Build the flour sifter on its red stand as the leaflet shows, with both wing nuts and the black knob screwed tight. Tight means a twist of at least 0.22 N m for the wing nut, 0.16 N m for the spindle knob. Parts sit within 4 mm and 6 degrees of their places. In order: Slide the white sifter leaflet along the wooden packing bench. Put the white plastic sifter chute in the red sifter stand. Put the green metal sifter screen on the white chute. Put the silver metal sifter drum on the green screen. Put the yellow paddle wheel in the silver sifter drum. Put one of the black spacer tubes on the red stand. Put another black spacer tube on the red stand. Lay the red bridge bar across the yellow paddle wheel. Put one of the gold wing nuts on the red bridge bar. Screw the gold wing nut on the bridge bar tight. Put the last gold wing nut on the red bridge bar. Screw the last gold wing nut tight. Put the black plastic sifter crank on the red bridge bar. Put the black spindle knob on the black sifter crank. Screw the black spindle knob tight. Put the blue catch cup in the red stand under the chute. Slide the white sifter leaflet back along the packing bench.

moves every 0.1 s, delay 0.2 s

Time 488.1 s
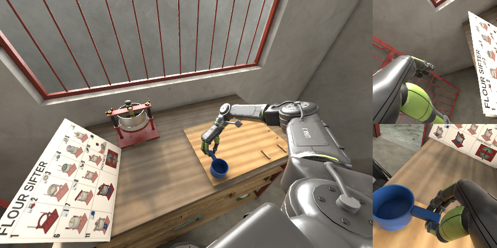C543 R531642353506594466406493465012t515532624i524559626m506559625r491540558l479539553e585565325 L381557262500600500563501422096t515512623i521394624m504394625r487393622l472396602e371554187 E471542

R498481502500520500500m500489495r500501499l500501499
R497481503500525500500
R497482503500526500500
R497484503500524500500r500501499l500501499
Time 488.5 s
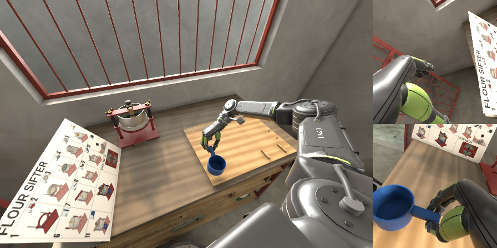C543 R530634354497594466401493490012t515532624i524559626m506559625r490541557l478541552e594561319 L381557262500600500563501422096t515512623i521394624m504394625r487393622l472396602e371554187 E471542

R497486505500522500500
R498488510499520501500
R500488517500520501500t504525490i497486494r500502499
R501487524500520500500e504493498
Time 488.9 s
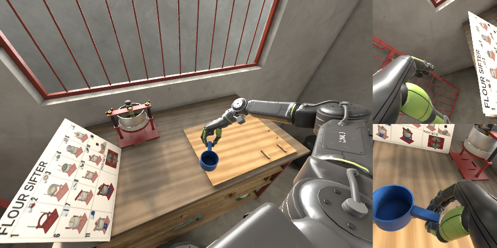C543 R528628357485594468403493525012t515531624i524559626m507559625r490542556l478542551e601559313 L381557263500600500563501422096t515512623i521394624m504394625r487393622l472396602e371554187 E471542

R501487527500520500500
R501487528500520500500
R501487526500521500500
R501487524500521500500
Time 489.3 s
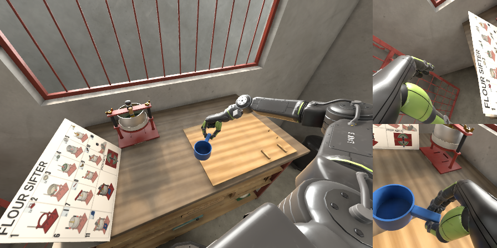C543 R528624366477594473413493549012t515532624i523559625m507559625r490543555l478542551e602557312 L381557263500600500563500422096t515512623i521394624m504394625r487393622l472396602e371554187 E471542

R500487521501520500500
R498487519501520499500
R497487516500520499500
R496488514500521500500
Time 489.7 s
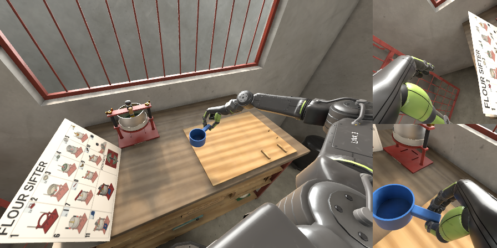C543 R528619378470594481432493573012t515532624i523559625m507559625r490543555l478542551e602556312 L381557263500600500563501422096t515512623i521394624m504394625r487393622l472396602e371554187 E471542

R494487510500521500500
R493487505500521500500
R492487501500521500500
R491487496500520500500
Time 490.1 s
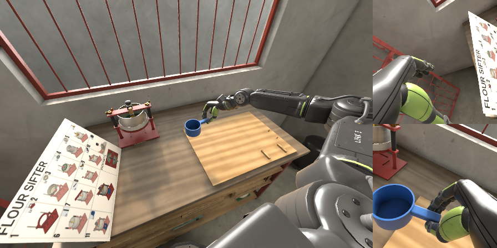C543 R526614384466594491457493590012t515532624i523559625m507559625r490543555l478542551e602554312 L381557263500600500563501422096t515512623i521394624m504394625r487393622l472396602e371554187 E471542

R490487490500521500500
R491487484500521500500
R492487478501521500500
R493487472501521500500e498495502
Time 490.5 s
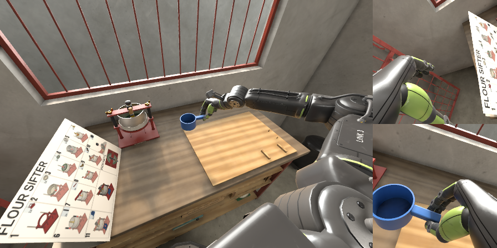C543 R521608382465594502489493599012t515532624i523559625m507559625r490543555l478542551e602553312 L381557263500600500563501422096t515512623i521394624m504394625r487393622l472396602e371554187 E471542

R496487465500521501500e496494503
R499486459500521501500
R501487467500520500500
R499488485500520500500
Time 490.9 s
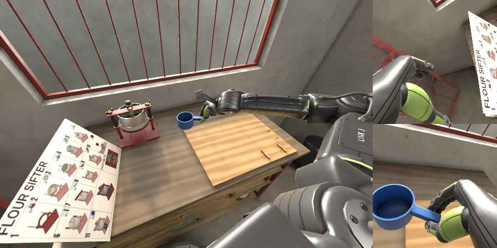C543 R519603370467593514520492598012t515532624i523559625m507559625r490543555l478542551e601551313 L381557263500600500563501422096t515512623i521394624m504394625r487393622l472396602e371554187 E471542

R497489498499520500500
R496489502499521499500
R496488503499521499500
R495487502500520500500e471487518
